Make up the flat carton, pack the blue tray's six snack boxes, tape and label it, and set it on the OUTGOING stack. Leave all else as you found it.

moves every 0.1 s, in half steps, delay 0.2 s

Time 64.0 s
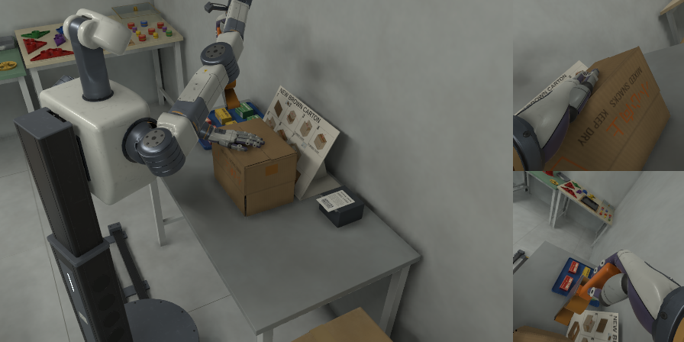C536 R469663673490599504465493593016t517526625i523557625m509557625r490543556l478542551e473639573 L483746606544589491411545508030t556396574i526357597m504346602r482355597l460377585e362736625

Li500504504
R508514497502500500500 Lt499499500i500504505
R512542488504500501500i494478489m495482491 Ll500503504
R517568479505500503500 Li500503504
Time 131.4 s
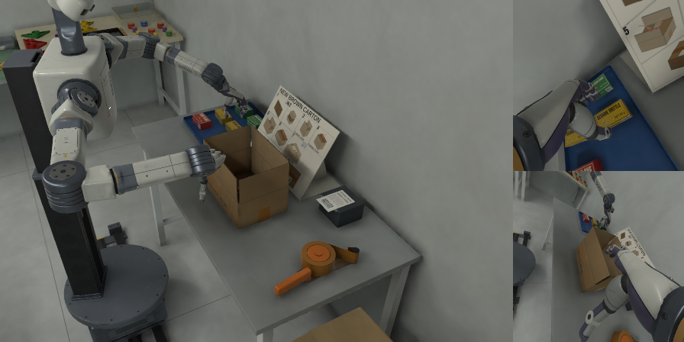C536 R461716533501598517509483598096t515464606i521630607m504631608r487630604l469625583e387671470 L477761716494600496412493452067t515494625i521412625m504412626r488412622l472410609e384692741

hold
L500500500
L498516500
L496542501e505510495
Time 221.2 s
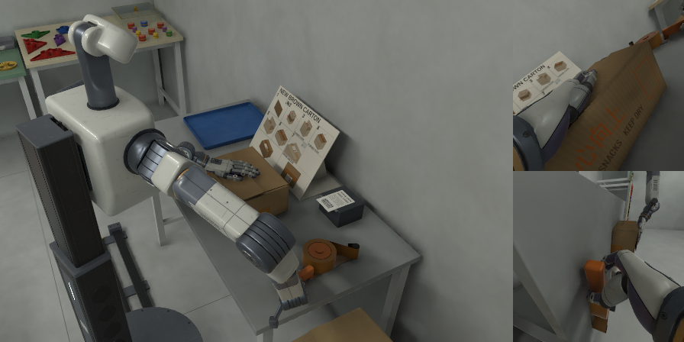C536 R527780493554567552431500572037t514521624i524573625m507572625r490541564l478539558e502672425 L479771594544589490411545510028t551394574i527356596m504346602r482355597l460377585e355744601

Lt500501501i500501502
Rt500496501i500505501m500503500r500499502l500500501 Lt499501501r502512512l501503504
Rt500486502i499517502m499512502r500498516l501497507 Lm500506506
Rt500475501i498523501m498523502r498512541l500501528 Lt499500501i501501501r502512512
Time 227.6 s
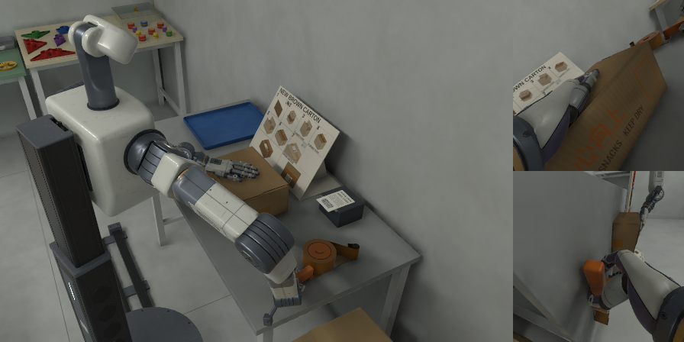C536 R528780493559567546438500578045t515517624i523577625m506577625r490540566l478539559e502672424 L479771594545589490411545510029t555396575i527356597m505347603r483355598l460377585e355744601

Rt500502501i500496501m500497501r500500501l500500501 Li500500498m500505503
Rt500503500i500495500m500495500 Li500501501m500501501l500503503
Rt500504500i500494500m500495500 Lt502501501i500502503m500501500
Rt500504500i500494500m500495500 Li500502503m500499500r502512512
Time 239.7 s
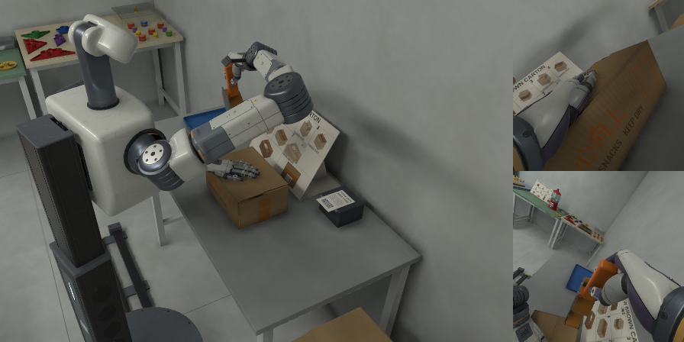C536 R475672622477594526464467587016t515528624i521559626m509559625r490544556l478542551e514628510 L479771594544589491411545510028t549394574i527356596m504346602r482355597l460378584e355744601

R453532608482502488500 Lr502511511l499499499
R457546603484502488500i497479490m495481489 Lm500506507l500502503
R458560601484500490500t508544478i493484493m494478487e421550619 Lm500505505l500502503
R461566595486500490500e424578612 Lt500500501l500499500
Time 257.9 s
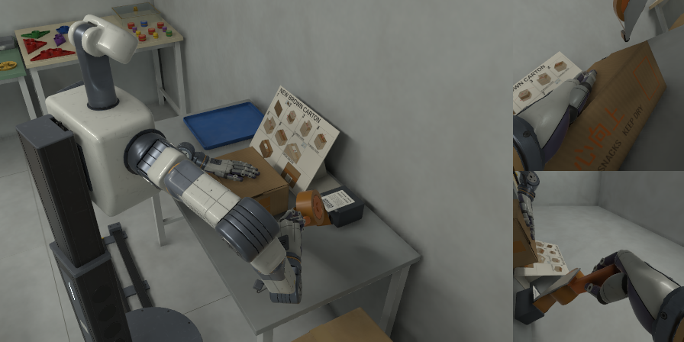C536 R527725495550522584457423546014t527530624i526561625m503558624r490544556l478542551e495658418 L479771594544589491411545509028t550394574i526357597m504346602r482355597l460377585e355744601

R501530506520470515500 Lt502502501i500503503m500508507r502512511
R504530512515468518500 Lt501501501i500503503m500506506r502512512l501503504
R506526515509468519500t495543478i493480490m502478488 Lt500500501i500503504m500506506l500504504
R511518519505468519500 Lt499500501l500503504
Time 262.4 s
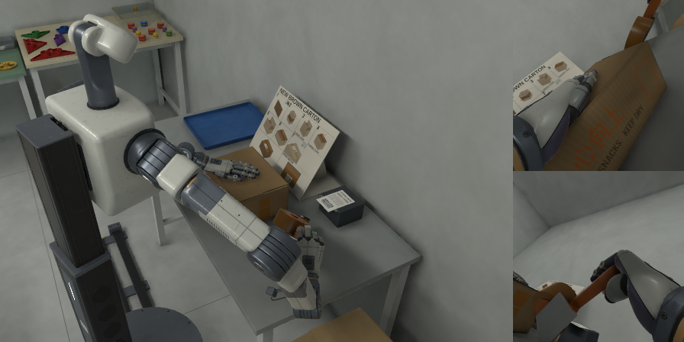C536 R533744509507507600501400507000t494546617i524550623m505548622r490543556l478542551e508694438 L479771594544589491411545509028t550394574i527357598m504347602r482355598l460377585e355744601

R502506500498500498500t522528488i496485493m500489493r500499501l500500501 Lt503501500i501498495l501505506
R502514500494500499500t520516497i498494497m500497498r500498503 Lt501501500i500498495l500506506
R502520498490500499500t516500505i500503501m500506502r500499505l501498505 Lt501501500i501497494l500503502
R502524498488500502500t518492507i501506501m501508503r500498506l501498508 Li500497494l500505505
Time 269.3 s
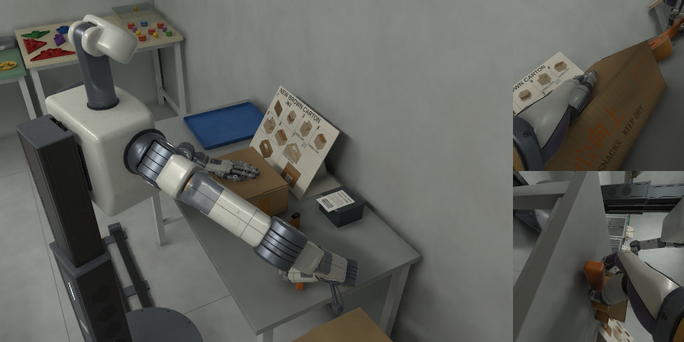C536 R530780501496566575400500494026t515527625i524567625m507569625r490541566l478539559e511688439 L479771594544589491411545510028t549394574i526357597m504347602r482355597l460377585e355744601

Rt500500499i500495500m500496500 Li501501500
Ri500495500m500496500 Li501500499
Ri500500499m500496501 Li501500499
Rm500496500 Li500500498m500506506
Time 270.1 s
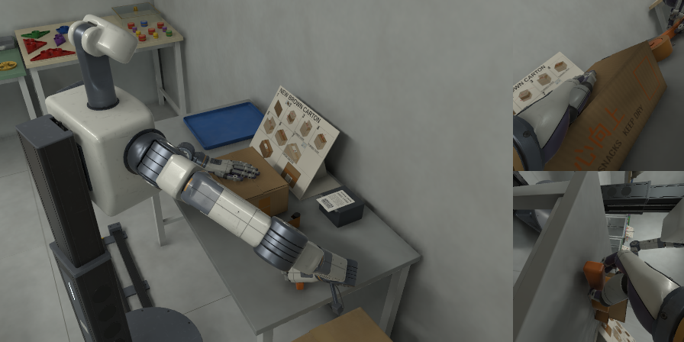C536 R530780501496566575400500494021t515527624i524563625m507561626r490541566l478539559e511688439 L479771594544589491411545510028t549394574i527356597m504347602r482355597l460377585e355744601

Rt504532486i498486494m499485492l501500497 Li501497494
Rt503532487i497485494m499484492r500500497l500500497 Li501497494r502511511
Rr500500497 Li501497493
Rr500500497l500500498 Li501497493
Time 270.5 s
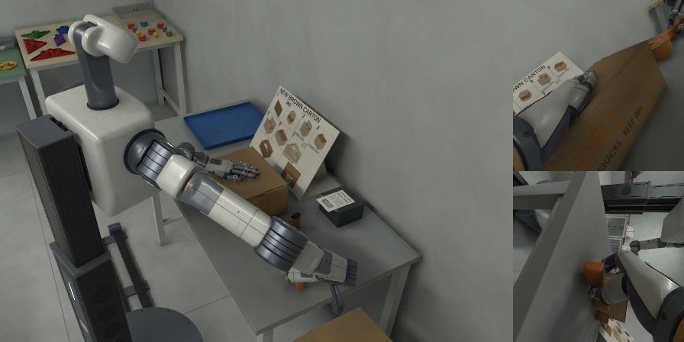C536 R530780501496567575400500494016t515530624i523561625m507561625r490541563l479539556e511688439 L479771594544589491411545510029t549394574i527354594m504346602r482355597l460377585e355744601

Rr500500497l501501498 Lt500500501i500499497
R503496504 Li499501503
R501474508506500501500r500501497l500501498 Li499503505
R502450512512500502500 Li499503505
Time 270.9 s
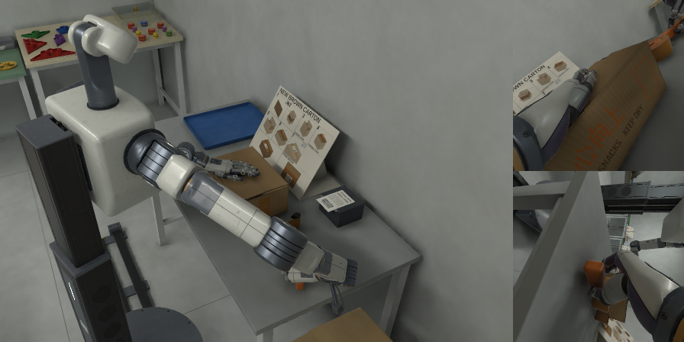C536 R530780501496567575400500494016t515530624i523561625m506561625r490541559l479540554e511687439 L479771594544589491411545510030t549394574i528352590m504346602r482355597l460377585e355744601

R500436514516500502500 Li500503505
R501432518518500501500m499482491r499501498l500501499 Li500502503
R501434522518500501500 Lt499501502
R500438526519500503500t508530487i499486495m498480490r500501499l500501499 Li500500499r501512512
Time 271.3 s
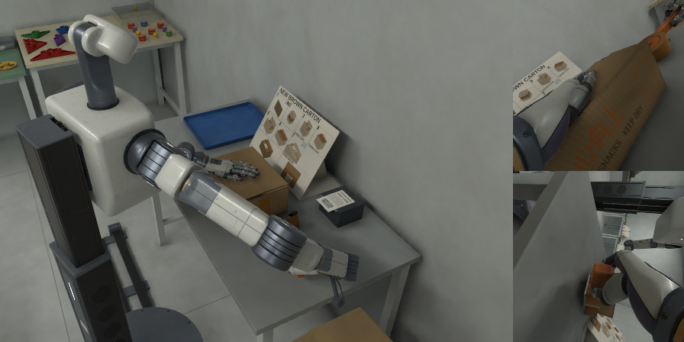C536 R530768504496559581400501494016t511531623i523560624m508563626r490542557l478541552e510682435 L479771594544589491411545509028t549394574i527355595m504346602r482355597l460377585e355744601

R500440530519500503500 Li500501501
R501444532516500502500t511531487i498488496m495479489r500501500
R502464524512500502500 Lm501507507
R501486510
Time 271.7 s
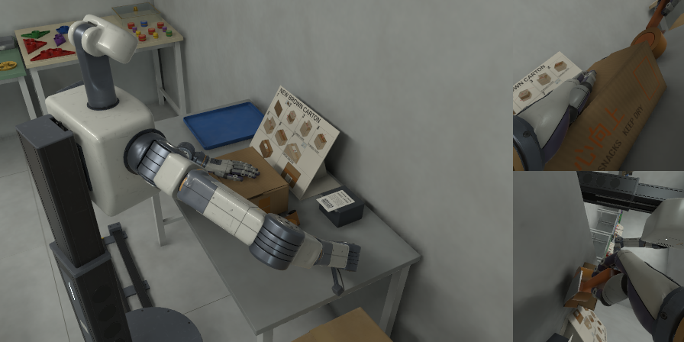C536 R529756510495549587400501494016t515530624i524560625m508562626r490542556l478542551e508678432 L479771594544589491411545509028t549394574i527356596m504347602r482355597l460377585e355744601

Rt502530487i498483493m502484491
hold
Rt499530487 Li500501501r502512511
R501486510
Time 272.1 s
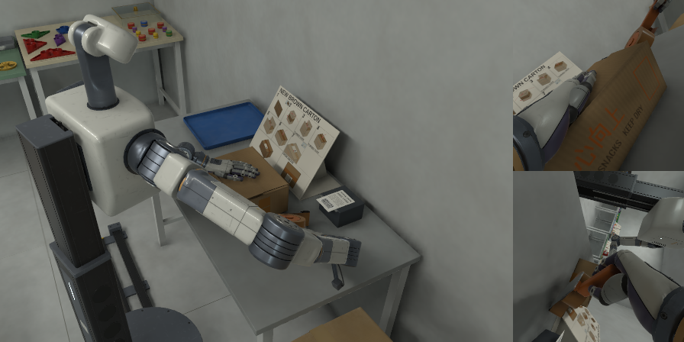C536 R529754511495547588400500494016t519530624i524561625m504560626r490543556l478542551e508678432 L479771594544589491411545509028t549394574i527356596m504347602r482355598l460377585e355744601

R501462522 Lm500506507l501502503
R502440526 Lt499500501
R500426516t497530488
R503422508497500507500 Ll500503504
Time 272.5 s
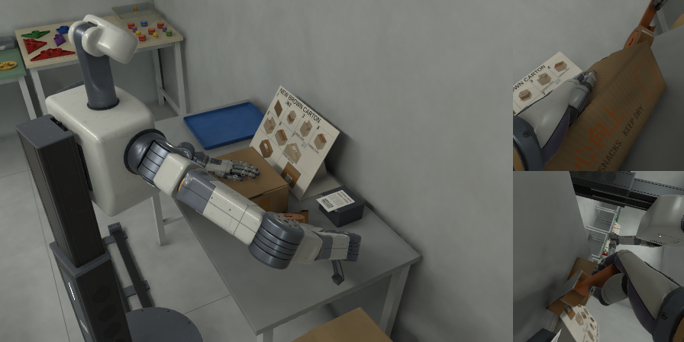C536 R529745514495547588400500494016t519531624i524562625m505561626r490543556l478542551e508676431 L479771594544589491411545509028t549394574i527356596m504346602r483355597l460377585e355744601

R507424505488504516500 Lt499500500l500504504
R509424509481506525500 Lt500500501l500505505
R514418510478508530500t496530487i497484494 Li499501501m500506506r501511511l500502502
R516410512480510529500 Lt501501500
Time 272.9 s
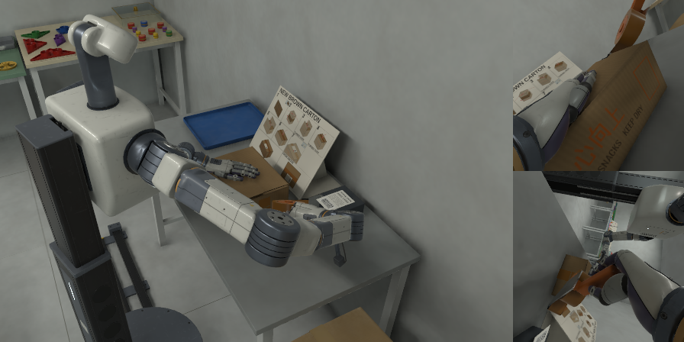C536 R530732515492555583400490497016t519530624i524561625m505561626r490543556l478542551e506671428 L479771594544589491411545509028t550394574i527357597m504347602r483356598l460378586e355744600

R518406512480512529500 Lt499500500
R518406510482512529500 Lt501501500i500500501l500501501
R515406508484514531500 Lt502501501l500501500
R511412504489516532500t495530488 Li501500500r501510510l500501500
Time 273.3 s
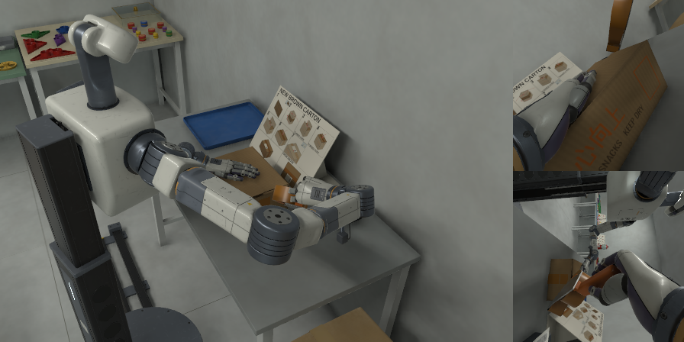C536 R533711516486566574405469510016t518530624i524561625m505561626r490543556l478542551e506670429 L479771594544589491411545510028t550394574i526356596m505347602r483356598l461378586e355744601

R506420499493518533500 Ll500502500
R501432496497518533500 Lt503501500
R497444490501520532500 Lt503502500i500501501l500505502
R490462487505520532500 Li500500499l500501500
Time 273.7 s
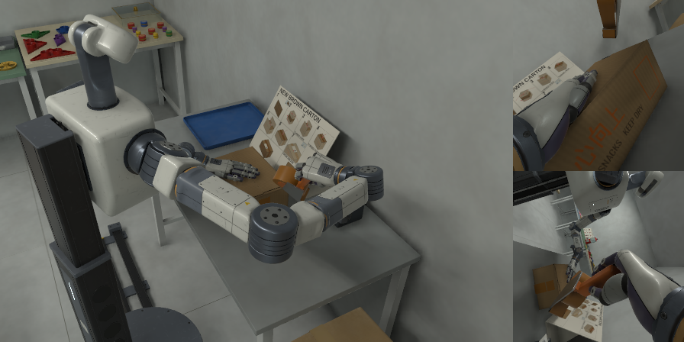C536 R533695515480567571417450523016t517530624i524561625m505561626r490543556l478542551e505668427 L479771594544589491411545509029t552395575i527356597m505347602r483355597l461378584e355744600

R487476484507520533500 Lt501500500i500501501l499501501
R483490482511518533500t496531487m501483491 Lt501500500i500500499
R481504481515518532500e467484470 Li500501500
R479518479517516532500e470486474 Lt498499499i501500499l500502502
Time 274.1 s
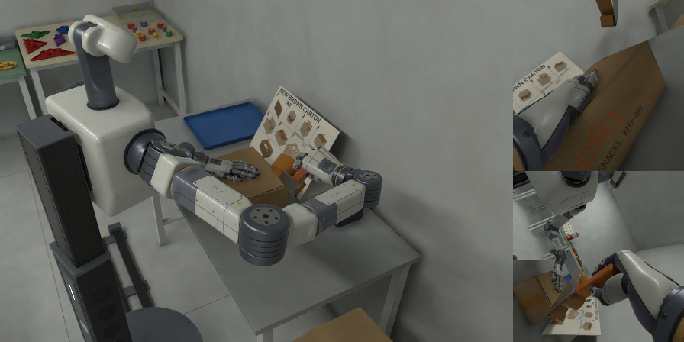C536 R529690512476559577434432531016t515530624i524561625m507562626r490543556l478542551e499663422 L479771594544589491411545509030t554396575i526356597m504346602r482355597l460378584e355744601

R479528479517514532500e477490481 Lt497499499i501501500l500502503
R481538481517512532500 Lt497499499i501500498
R481552483517510534500 Lt497499500i501501499
R488564488515506534500 Li501499496l500501501
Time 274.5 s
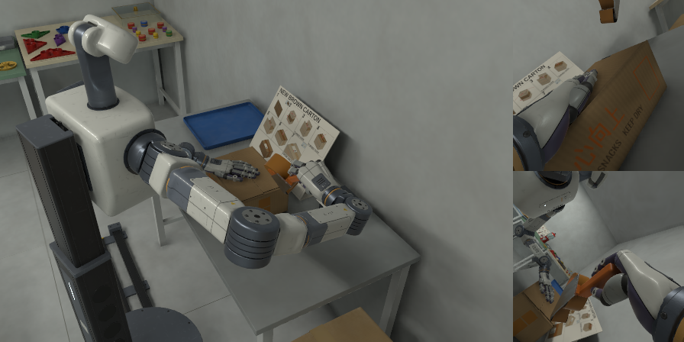C536 R525695508473546585452418530016t512530623i524560625m508563626r490543556l478542551e495661418 L479771594544589491411545509028t551395574i527356597m505346602r483355597l460377584e355744601

R497574494513502534500t502530488i497487495 Li501499497m499506507
R508586503508498537500 Li501498495
R520594511504492538500 Li500500499l500502504
R531594520497488535500 Li499502503m500506507
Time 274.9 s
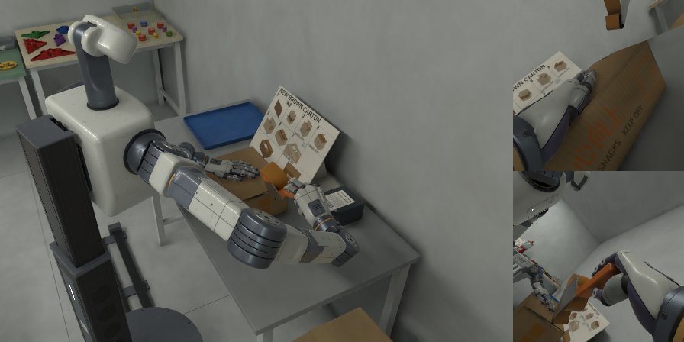C536 R524712506464531588478405524016t511530623i523559625m508562626r490543556l478542551e500667423 L478771594544589491411545509029t549394573i528355593m504346601r482354597l460377584e355744601

R541594528491484532500t504531488 Li499502504m500506506r501512511
R536574527489486524500 Lt499500501i499502504m500505506l500505505
R521538517496492513500 Li500500501m500505505l500506506
Li500501501m500507507r501512511l500505505
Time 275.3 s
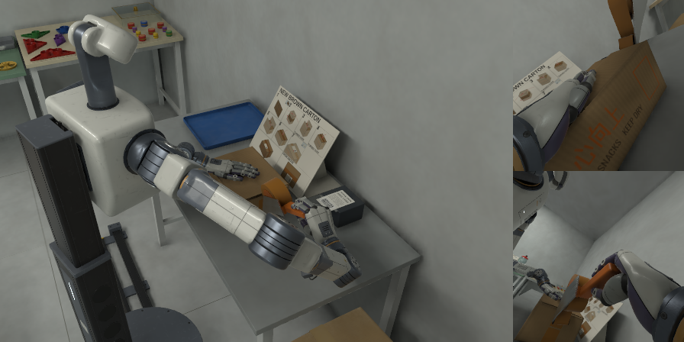C536 R529728510451528583493404528016t511529624i523559625m508562626r490543556l478542551e510682436 L479771594544589491411545509028t550394573i527356596m504346601r482355597l460377585e355744600

Rt505531488m497481490 Lt499501502m500508508l500502502
Li500501501m500507506
Lm500506506r502512511
Rt506531488 Li500501502
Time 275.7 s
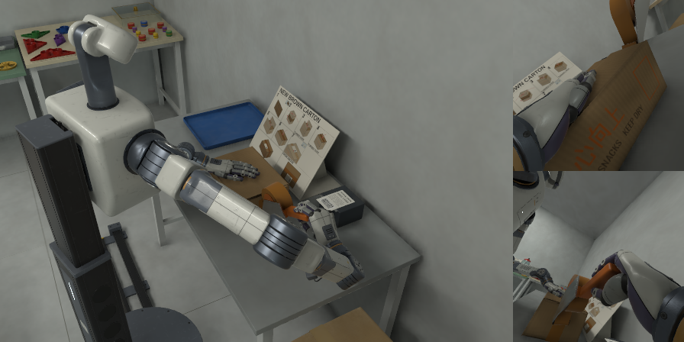C536 R530729510450528582494404528016t512529624i523559625m508562626r490543556l478542551e511683437 L479771594544589491411545510028t549394574i527356596m504347602r482355597l460377585e355744601

Lm500507507
R503498504 Lr501513512
Li500500501
Rt506532487m497481489 Li500500499r502513512
R502500502505500503500 Li500501500m501507508
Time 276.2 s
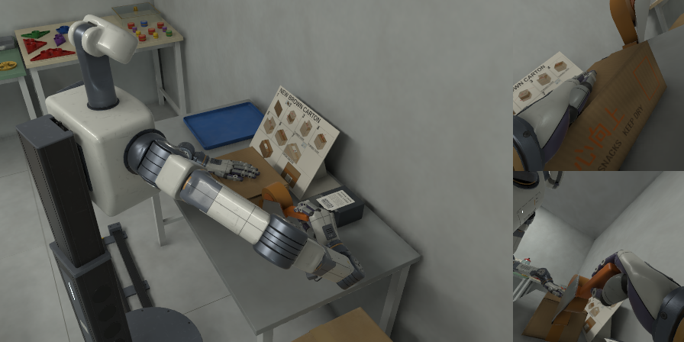C536 R530728510450528582494404528016t512529624i523559625m508562626r490543556l478542551e511683437 L479771594544589491411545510028t549395575i527356597m504347602r482355597l460377585e355744601

Lt499500500r502513513
Li500502502
R494508513507500503500 Li500501500m500507507
R482522531513500506500t507532487 Li500501501r501512512
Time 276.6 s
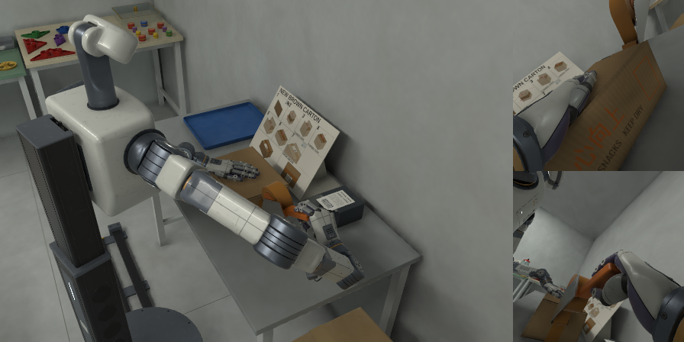C536 R530728510450527583494404527016t513529624i523559625m509562626r490543556l478542551e511683437 L479771594544589491411545509028t549395575i527356597m505347602r482355598l460377585e355744601

R478524540516500510500e511526531 Lt501499499i500500499
R482514539513500508500e508518525 Li500500499
R488502528513500506500 Li500500499r501511511
R492500517518502510500 Lt501501500i500500498r501512511
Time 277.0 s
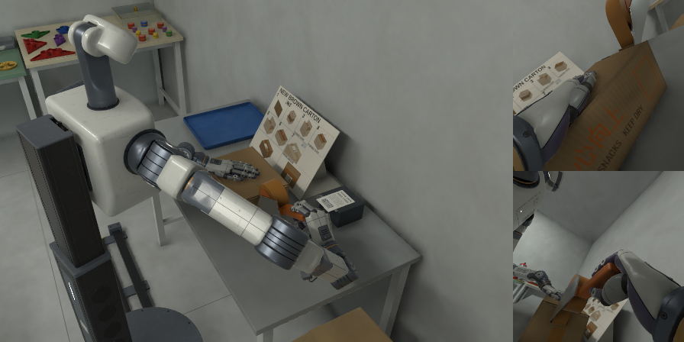C536 R526732516449519584498402521016t515529624i523560625m509561625r490543556l478542551e513688442 L479771594544589491411545509027t549394574i527357597m504347602r482355598l460377585e355744600

R496498513520502509500 Lt502502500i500500498m500506507
R496498513i499489496m496485492 Li500499497r501511510l501502502
Li500498496r502512511
Lt504501501i501498495m500506506
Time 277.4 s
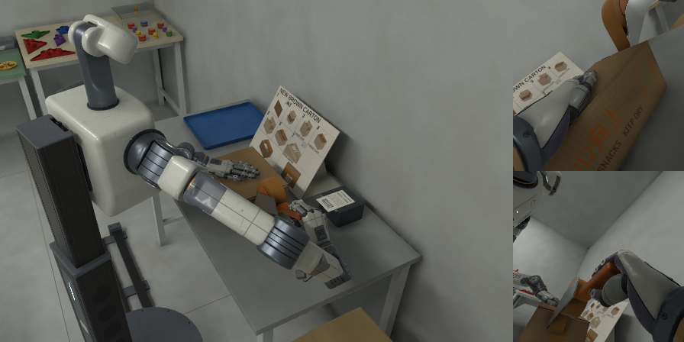C536 R526732518450512586500401514018t515525624i523558624m509558625r490543556l478542551e513690443 L479771594545589491411545509028t550395574i527357597m504347602r482355598l460377585e355744600

Li501497494m500505506
R498496510507500505500i498491497m501487493 Li501498494
R501496510500498502500 Lt498500500i500497493m500505505r501512511
R509494505493498497500 Lt496499500i500499497m500506506
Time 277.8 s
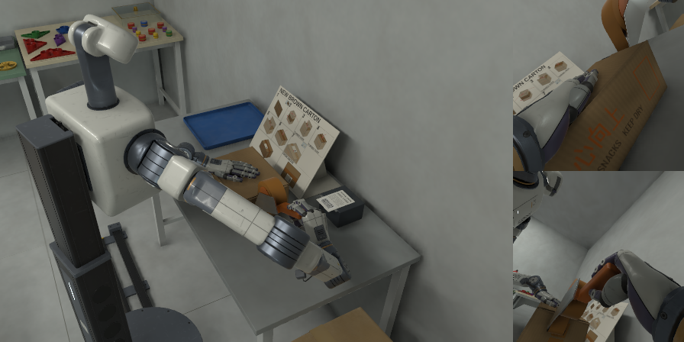C536 R525732518450513585500401516018t514525624i523558624m505558625r490543556l478542551e513689443 L479771594544589491411545509031t554396574i527354594m504346602r482355597l460377585e355744600

R523494495493498497500 Lt496499500i500502503l500502502
R530496487498500500500 Lt498499501i499504507m500506506
R522500497 Lt497499501m500507506r501512512l500503503
R504500512
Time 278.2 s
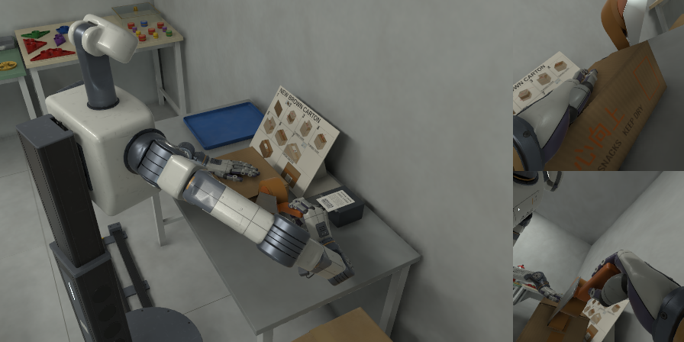C536 R528731517449520584497402522017t517526624i523559625m508558625r490543556l478542551e513688442 L479771594544589491411545509030t552395573i527354593m504346602r482355597l460377585e355744601

R495500519 Lt499501501i500501501
R494498517504500501500 Li500501501m500508508r502512512l500503504
R496498513509500505500t502535486i499489496
R497500508515502508500 Lt499500501i500501502
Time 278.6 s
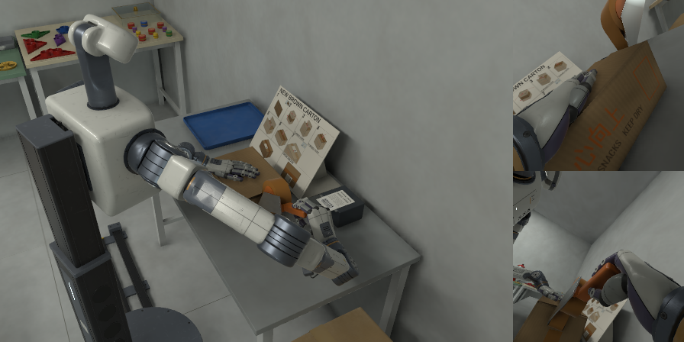C536 R528731519449520584497402521017t517526624i523559625m508558625r490543556l478542551e513688443 L479771594544589491411545510028t551395574i527356596m504347601r482355597l460377585e355744601

R499500506517502508500 Lt498500501l500503503
R497500508515502508500
R498498510513500506500t503536486i498491497 Lt498500501i500501501
Li500501501m500507508
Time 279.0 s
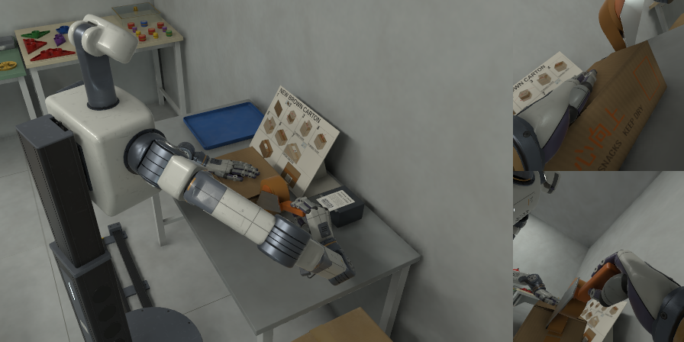C536 R528731519450513585500401515018t516525624i524558624m508558625r490543556l478542551e513691445 L479771594544589491411545509028t550394574i527356596m504347602r482355598l460377585e355744601

R498498512509500505500
Li500501501
Lt499500501m500506507
R498492512
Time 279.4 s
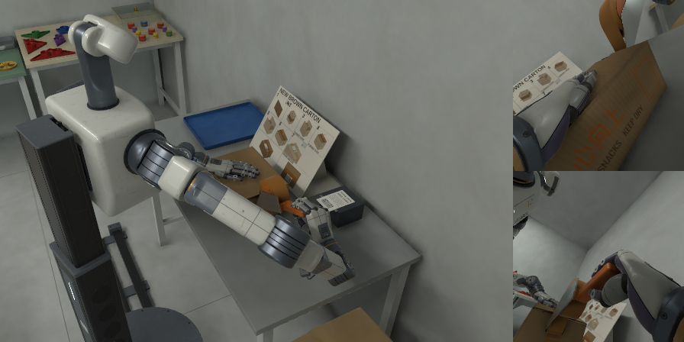C536 R528731519450512586501401514018t515525624i523558624m508558625r490543556l478542551e513691445 L479771594544589491411545509028t550394574i527356597m504347602r482355598l460377585e355744600

R500480516511500506500
R504472516 Lm501506507r502512511l501502502
R506470515513500506500 Lt499501501m501506506
R502476514t505538486i499493498m497488493 Li500502502m501505505
